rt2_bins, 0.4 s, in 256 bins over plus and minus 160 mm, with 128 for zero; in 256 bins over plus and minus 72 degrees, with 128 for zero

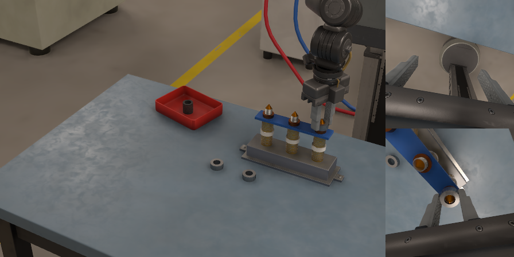R 549 -59 1002, 0 0 -100, -89 46 0, 32. L 346 216 1117, 0 0 -100, 0 -100 0, 110. Base. Camera 1846 272 1851, -74 -39 -55, -46 89 -1

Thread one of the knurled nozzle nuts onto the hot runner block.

0 128 128 127 128 128 53 155 128 128 128 128 128 128 0 128 128 128
